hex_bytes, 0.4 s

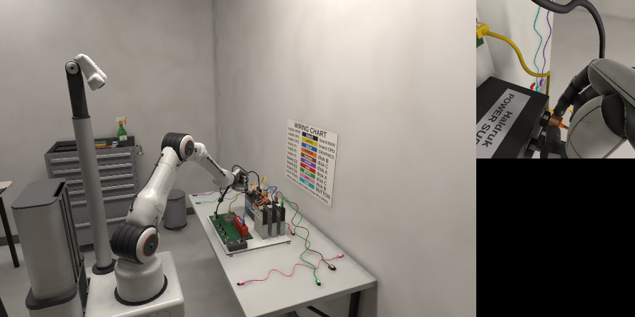R 73 663 1553, 83 48 28, -35 5 94, 5, tips 25 47 154, 25 85 156, 9 61 94, -14 58 84, -30 58 76. Base. Camera 814, 0 29 96, 100 1 0

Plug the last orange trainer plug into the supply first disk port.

84F80D82B7FF8427E9FFF8098627D781A7A37D68008147E27FB80B7DE7FA80A7E8800800800
